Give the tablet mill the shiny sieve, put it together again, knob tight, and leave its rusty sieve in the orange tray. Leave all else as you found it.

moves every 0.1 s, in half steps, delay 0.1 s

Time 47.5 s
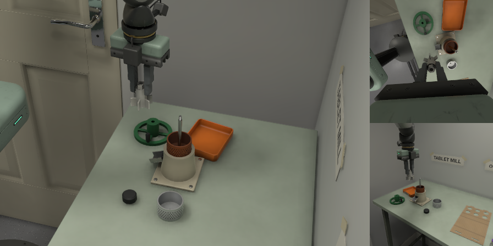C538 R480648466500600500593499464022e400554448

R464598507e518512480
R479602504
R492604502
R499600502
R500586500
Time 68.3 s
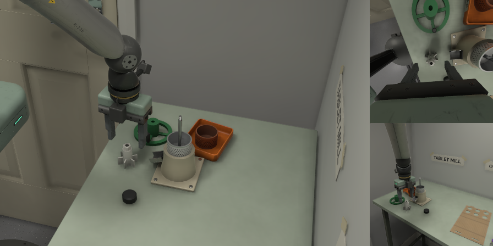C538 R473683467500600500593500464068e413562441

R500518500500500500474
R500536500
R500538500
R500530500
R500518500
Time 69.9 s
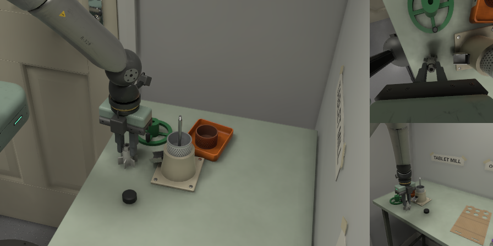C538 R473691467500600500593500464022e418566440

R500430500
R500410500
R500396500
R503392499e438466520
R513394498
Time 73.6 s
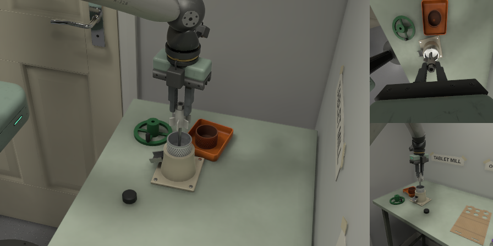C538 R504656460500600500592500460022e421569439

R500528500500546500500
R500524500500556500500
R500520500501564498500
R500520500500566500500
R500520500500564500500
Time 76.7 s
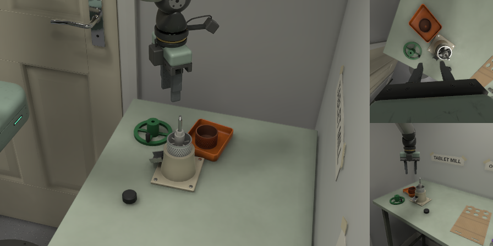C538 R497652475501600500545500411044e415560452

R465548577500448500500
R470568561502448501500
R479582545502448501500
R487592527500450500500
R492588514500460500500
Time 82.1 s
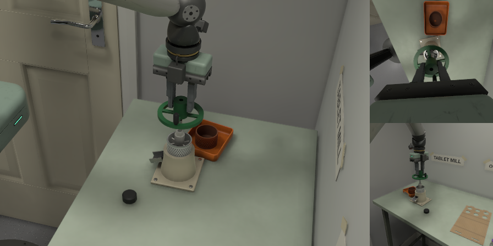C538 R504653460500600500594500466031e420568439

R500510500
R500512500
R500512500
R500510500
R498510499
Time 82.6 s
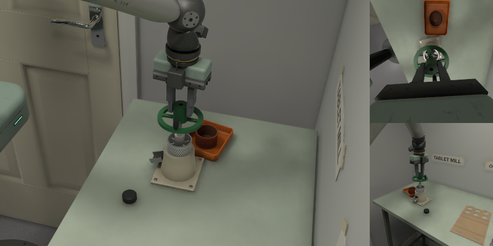C538 R504656460500600500594500466031e421569439

R498510499
R500510500
R502510501
R500510500
R500510500
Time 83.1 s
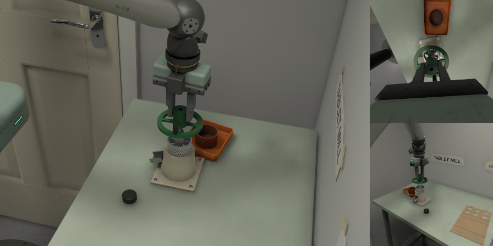C538 R504659460500600500594500466031e422569438

R500510500
R500510500
R500510500
R500510500e503508490
R500512500e503508490
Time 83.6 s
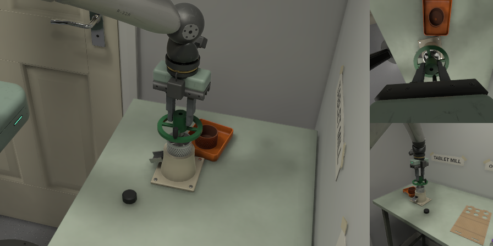C538 R504662460500600500594500466031e423570438

R500512500
R500510500
R500508500
R500508500
R500506500
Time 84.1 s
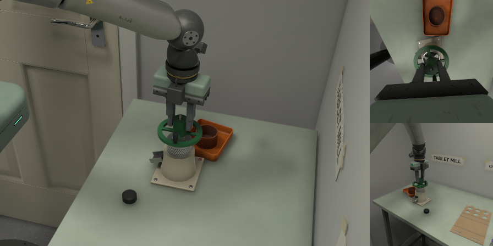C538 R504665460500600500594500466031e424572437

hold
hold
R500502500500500500515
hold
hold
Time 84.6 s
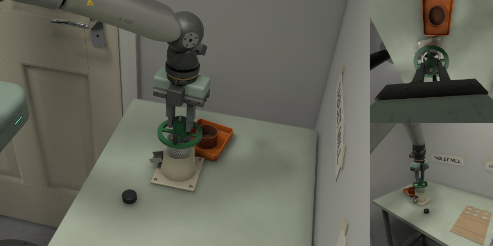C538 R504666460500600500594500466033e424572437

hold
R500488500
R500470500
R498452499
R495444497
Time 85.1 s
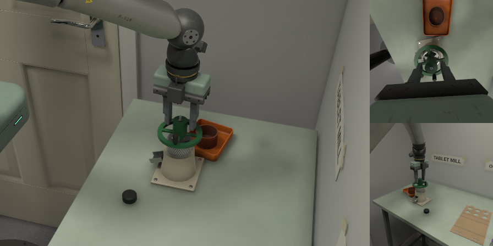C538 R504664460500600500594500466046e423571437

R481450485
R463462467
R444480449
R428496436
R425514434502502501500
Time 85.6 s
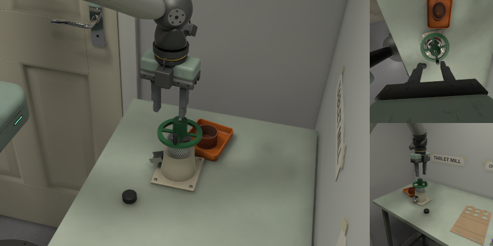C538 R496652454500600500594500466046e412564437

R429536439e446484481
R442562448500502500500e470498476
R457582462
R474594476
R486600488
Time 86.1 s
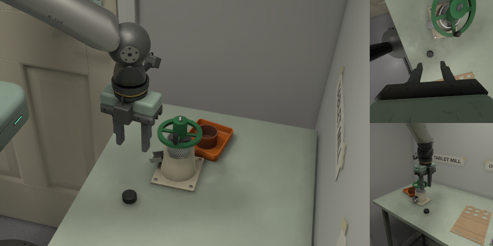C538 R479665439500600500593500464046e401561432

R494596494
R498582499
R500564500
R500546500
R500528500
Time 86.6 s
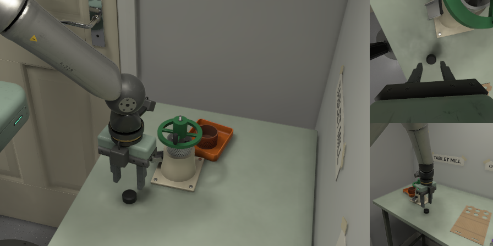C538 R477689437500600500593500464046e410569426

hold
hold
R500500500
hold
R500508500
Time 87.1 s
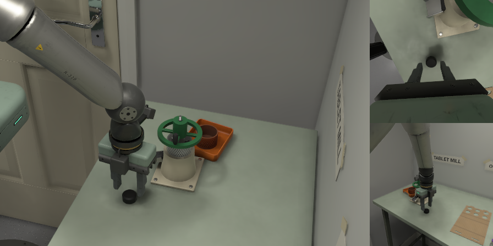C538 R477692437500600500593500464046e412571425

R500522500
R500532500
R500530500500502500500e515518490
R500520500
R500510500
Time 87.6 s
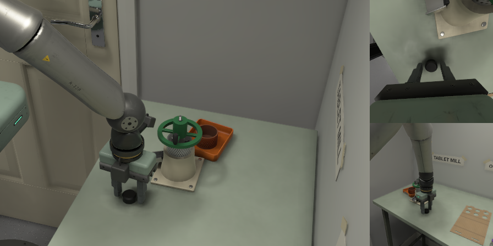C538 R477699437500600500593500464046e415574424

R500502500
hold
hold
R500500500500500500460
R500500500500500500460
R500500500500500500465
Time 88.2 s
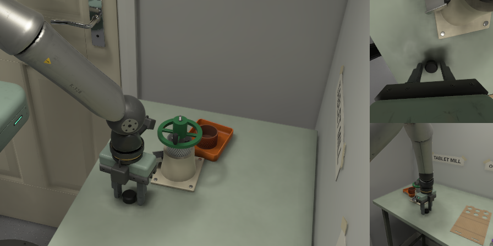C538 R477699437500600500593500464035e416575423

hold
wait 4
R500482500
R500462500
R500436500
R500418500500498500500
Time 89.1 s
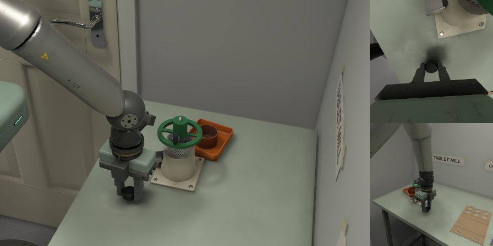C538 R477695437500600500593500464031e414572424

R500406500500490500500
R500400500500478500500
R504398505502452501500
R510400510501430503500e461486496
R521410519499418502500e479500488
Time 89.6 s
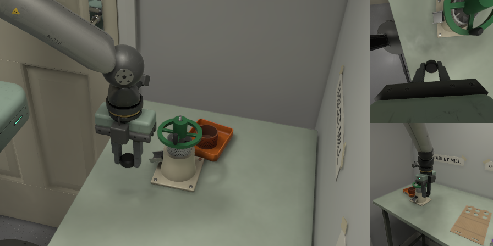C538 R477669437501600500599499483031e401562429

R538422531500414500500
R554446547500414500500
R566468558500414500500
R573488562500414500500
R571500561500420500500
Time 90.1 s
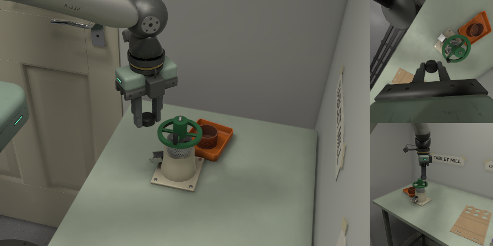C538 R489651447500600500581500559031e405567426

R561510554500438500500
R547516543501460498500
R527522525501480498500
R513524510
R503514502
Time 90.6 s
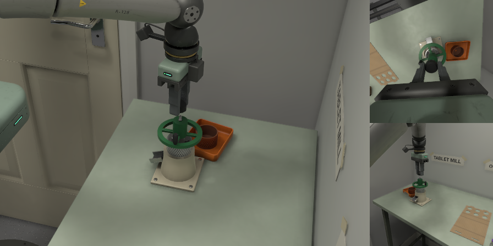C538 R503654460500600500543500590031e421577426

R500504500
hold
hold
R500504500500512500500
R500508500500522500500
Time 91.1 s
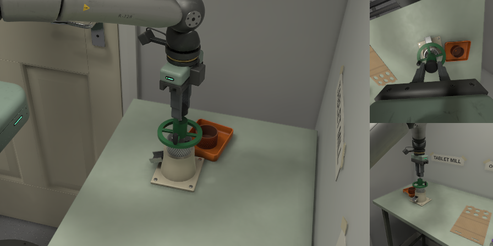C538 R503656460500600500544500590031e422578425

R500510500500526500500
R500510500500526500500
R500508500500526500500e503500502
R500508500500526500500
R500508500500526500500
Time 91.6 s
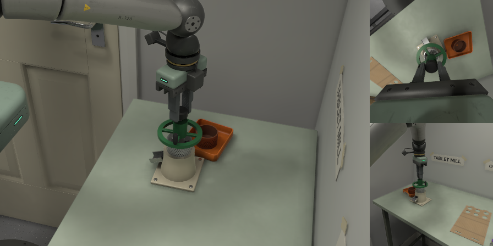C538 R503658460500600500564500577031e422577427

R500506500500524500500
R500502500500514500500
hold
hold
R500502500500546500500
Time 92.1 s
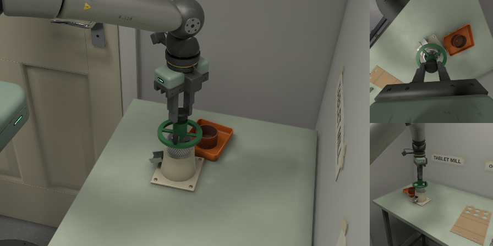C538 R503659460500600500574500567031e422576428

R500502500500594500500
R500502500500610500500
R500502500500610500500e498480531
R500502500500610500500
R500502500500608500500
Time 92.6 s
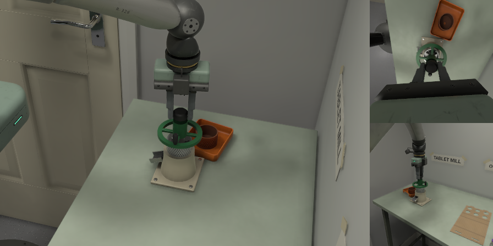C538 R503659460500600500599500486031e422571435

R500502500500608500500
R500502500500610500500
R500502500500610500500
R500502500500610500500e500490528
R500502500500610500500
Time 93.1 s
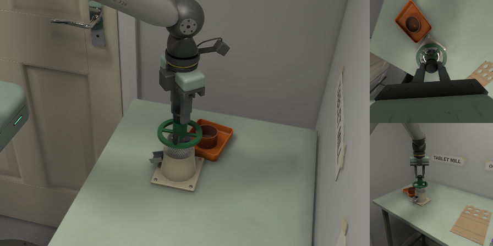C538 R503659460500600500538500408031e421566445

R500502500500610500500
R500502500500610500500
R500502500500610500500
R500502500500610500500
R500502500500610500500e501496522
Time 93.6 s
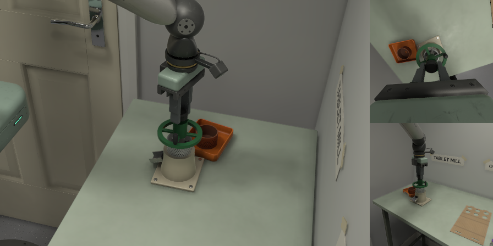C538 R503659460500600500439500421031e421563454

R500502500500610500500
R500502500500610500500
R500502500500608500500
R500502500500608500500
R500502500500610500500
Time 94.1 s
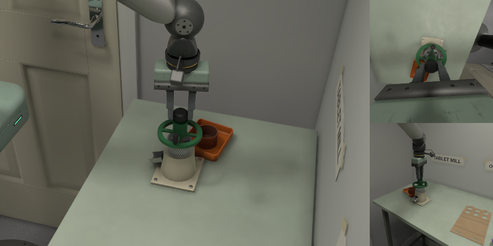C538 R503659460500600500401500513031e421562461

R500502500500610500500
R500502500500610500500e503500518
R500502500500602500500
R500502500500564500500
hold
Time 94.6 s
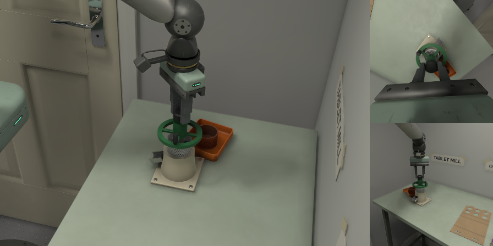C538 R503659460500600500455500589031e422562467

hold
hold
R500502500500500500510
R500502500500500500509
hold
hold
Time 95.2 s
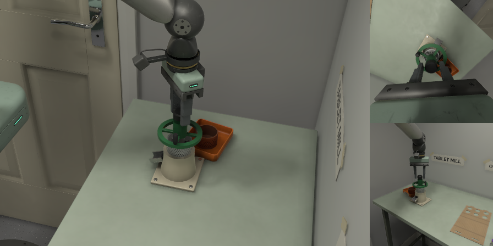C538 R503659460500600500459500591041e422562468

R500500500500474500500
R500500500500430500500
R500500500500400500500
R501500498500392500500
R500500500500390500500
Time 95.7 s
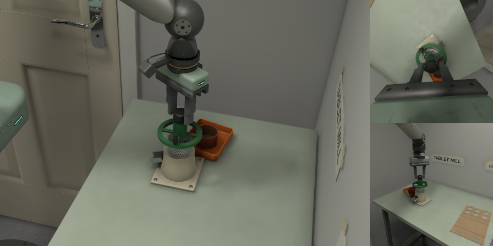C538 R503659460500600500423500564040e422562465

R500498500500390500500
R500498500500390500500e499504469
R500500500500392500500
R500500500500392500500
R499500502500390500500
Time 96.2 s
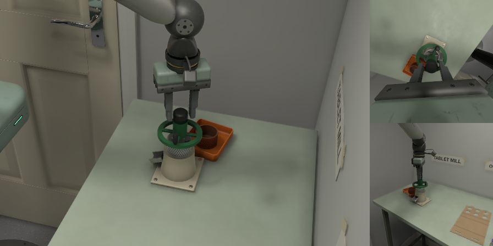C538 R504659460500600500406500466040e421562458

R500502500500390500500
R501502498499390502500e501510466
R500500500499390502500
R500498500500390500500
R500500500500390500500
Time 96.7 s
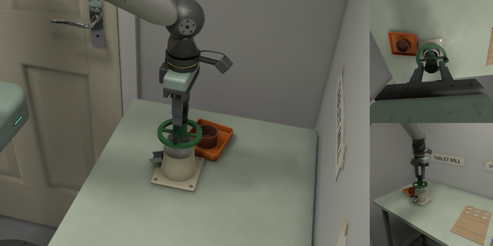C538 R504659460500600500482500402040e421564450

R500500500500390500500
R500500500500392500500
R500500500500390500500e501516462
R500500500500390500500
R501500498500390500500
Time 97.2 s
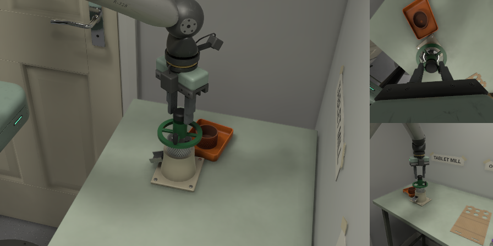C538 R503659461500600500576500436040e421568442

R499500502500392500500
R500500500500392500500e503524463
R500502500500390500500
R500500500500390500500
R500500500500416500500
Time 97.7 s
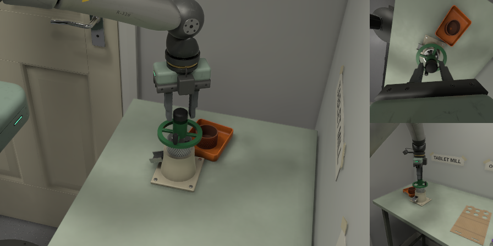C538 R503659460500600500594500534040e422573432

R501500498500460500500
hold
hold
hold
R500500500500500500460
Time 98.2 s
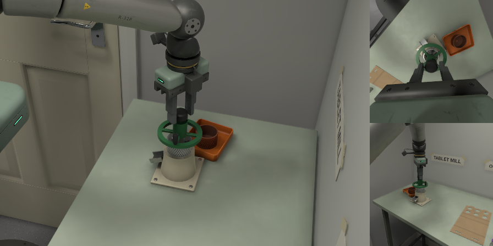C538 R504659460500600500574500567040e422576428

hold
hold
hold
R499500502500526500500
R499500502500570500500e498484520
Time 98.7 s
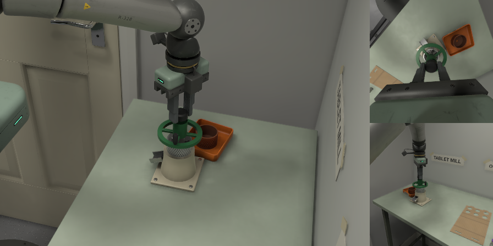C538 R504659460500600500576500565031e422576428

R499500502500600500500
R499500502500608500500
R499500502500610500500
R499500502500610500500
R500500500500610500500e499486530
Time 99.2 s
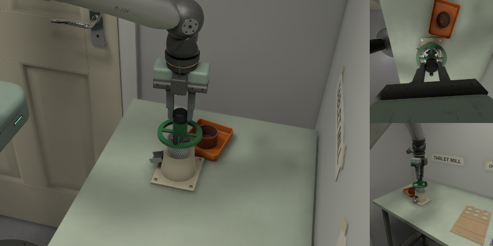C538 R503659460500600500597500476031e421570437

R500500500500610500500
R502500501500610500500
R502500501500610500500
R502500501500610500500
R502500501500610500500
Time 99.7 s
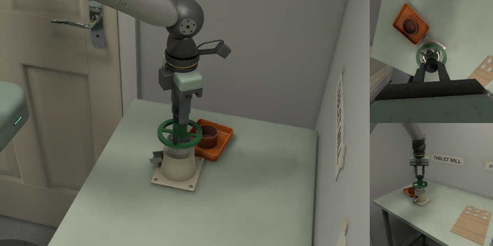C538 R503659460500600500528500404031e421566446

R502500501500608500500
R502500501500610500500e500492523
R501500498500610500500
R501500498500610500500
R501500498500610500500
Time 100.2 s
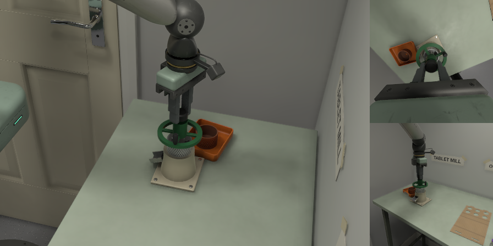C538 R503659460500600500431500427031e421563454

R501500498500610500500
R501500498500610500500
R501500498500610500500
R501500498500610500500e501498519
R501500498500610500500
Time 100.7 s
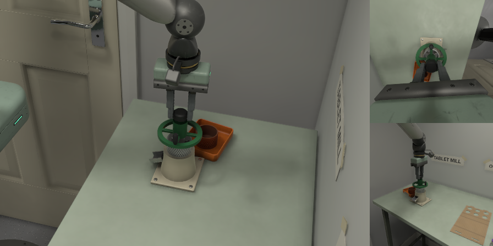C538 R504659461500600500403500523031e422562462

R499500497500610500500
R498500499498610499500
R498500499500584500500
R498500499500540500500
hold
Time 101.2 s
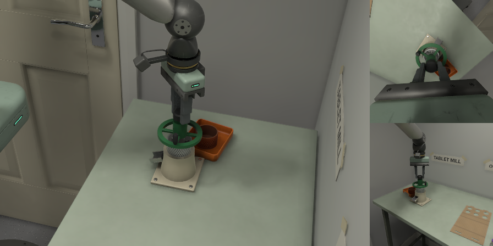C538 R504659460500600500457500590031e422562468

hold
R498500499500500500510
hold
hold
hold
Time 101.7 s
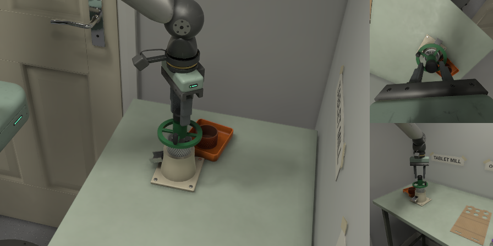C538 R503659460500600500459500591041e422561468

R500500500500492500500
R500500500500452500500
R500500500500412500500
R500502500500394500500e498502471
R500500500500390500500
